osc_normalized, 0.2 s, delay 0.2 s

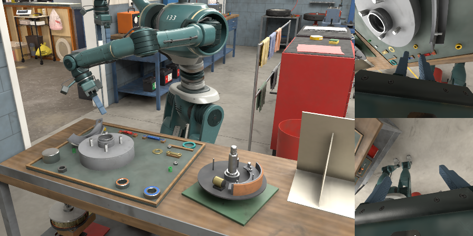R 302 -286 1188, 0 0 -100, 0 -100 0, 110. L 472 145 995, -31 38 -87, -24 -92 -31, 24. Base. Camera 810 1270 1444, -47 -79 -39, -86 51 0

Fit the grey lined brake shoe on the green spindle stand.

[0.000, 0.000, 0.000, 0.000, 0.000, 0.000, -1.00, 0.001, -0.128, -0.011, 0.176, 0.026, -0.330, 0.56, 0.000, 0.000, 0.000]
